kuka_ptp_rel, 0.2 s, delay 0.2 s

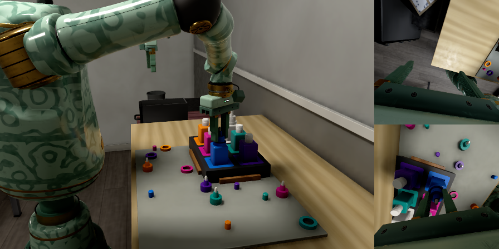R joints 114 19 -125 95 128 -73 149, 479 -99 132, 0 -1 -100, -89 -45 1, 29. L joints 124 87 -106 112 140 -126 70, 367 458 254, 1 0 -100, 0 -100 0, 110. Torso joints 368. Base. Camera 196 -868 449, 22 92 -33, 97 -24 -2

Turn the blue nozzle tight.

R: GRIP(43.9)
